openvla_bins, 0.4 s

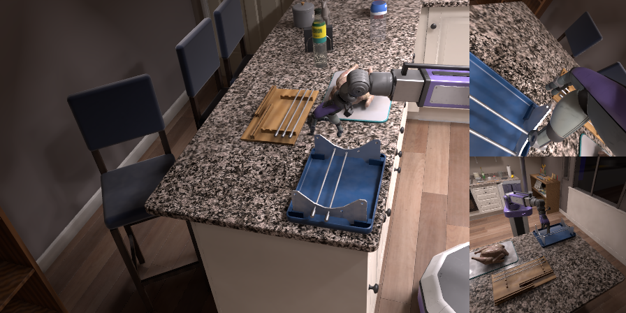R 315 -84 1580, 19 73 66, -92 -10 38, 79, tips 15 1 122, 24 94 122, 6 94 123, -8 31 78, -18 33 70. Base. Camera 1072, -16 -79 -59

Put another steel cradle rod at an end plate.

105 94 186 124 129 131 136 128 136 128 128 118 128 128 116 128 128 128 128 128 128 128 128 128 128
